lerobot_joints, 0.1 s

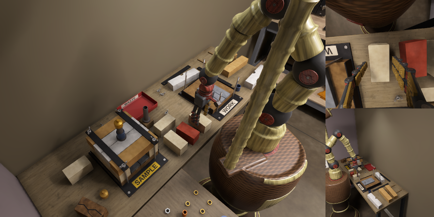R joints -26 -12 46 126 -1 20 6, 298 128 72, 0 -1 -100, -35 94 -1, 73. Torso joints 276. Base. Camera -327 612 981, 62 -26 -74, -39 -92 0
{"j1.pos": -25.7, "j2.pos": -11.6, "j3.pos": 46.3, "j4.pos": 125.6, "j5.pos": -0.7, "j6.pos": 19.8, "j7.pos": 5.9, "grip.pos": 56, "t1.pos": 275.7, "forward.pos": 0.0, "left.pos": 0.0, "turn_left.pos": 0.0}

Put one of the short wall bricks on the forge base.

{"j1.pos": -25.6, "j2.pos": -10.0, "j3.pos": 48.2, "j4.pos": 124.8, "j5.pos": -0.8, "j6.pos": 17.0, "j7.pos": 5.9, "grip.pos": 56, "t1.pos": 275.7, "forward.pos": 0.0, "left.pos": 0.0, "turn_left.pos": 0.0}
